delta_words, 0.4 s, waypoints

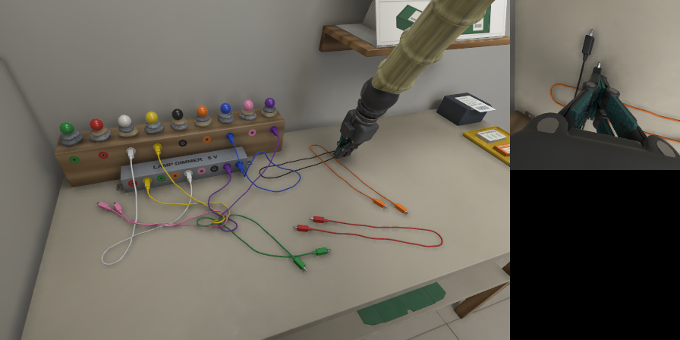R 294 524 697, -10 97 23, 39 25 -89, 0. Base. Camera 1351, 2 66 75, 100 -4 0

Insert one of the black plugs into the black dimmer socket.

R up 1 away 3 tipaway 0 open 1 B500500500
